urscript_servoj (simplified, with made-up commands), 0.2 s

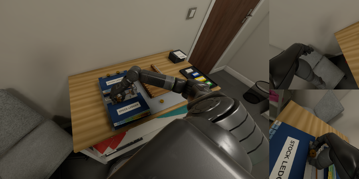R joints 29 50 -40 102 74 -62 -33, 427 -214 83, 0 -1 -100, 46 89 -1, 26, tips 15 26 124, 23 68 126, 6 66 124, -9 42 56, -22 41 51. L joints 86 34 -50 97 58 -106 47, 525 173 441, 0 0 -100, -100 0 0, 96, tips 15 12 123, 21 -106 124, 4 -106 125, -13 -107 122, -28 -104 102. Torso joints 375. Base. Head -38 50. Camera 54 -48 662, 50 -40 -77, -62 -79 0
right: servoj([0.5111, 0.8769, -0.6932, 1.7809, 1.2981, -1.0767, -0.5695])
right: rq_move(187)
right: set_thumb([0.015, 0.026, 0.124])
right: set_index([0.023, 0.068, 0.126])
right: set_middle([0.006, 0.066, 0.124])
right: set_ring([-0.009, 0.042, 0.056])
right: set_little([-0.022, 0.041, 0.051])
left: servoj([1.5076, 0.5858, -0.8748, 1.6933, 1.0057, -1.8476, 0.8191])
left: rq_move(0)
left: set_thumb([0.015, 0.012, 0.123])
left: set_index([0.021, -0.106, 0.124])
left: set_middle([0.004, -0.106, 0.125])
left: set_ring([-0.013, -0.107, 0.122])
left: set_little([-0.028, -0.104, 0.102])
set_torso([0.375])
set_base([0.000, 0.000, 0.0000])
set_head([-0.6642, 0.8733])

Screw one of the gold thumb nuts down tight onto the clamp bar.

right: servoj([0.6753, 0.7879, -0.7748, 1.5488, 1.5675, -1.3420, -1.1670])
right: set_thumb([0.015, 0.027, 0.124])
right: set_ring([-0.010, 0.042, 0.056])
right: set_little([-0.021, 0.041, 0.052])
left: servoj([1.5072, 0.5866, -0.8743, 1.6946, 1.0063, -1.8477, 0.8195])
set_base([0.000, 0.000, -0.0005])
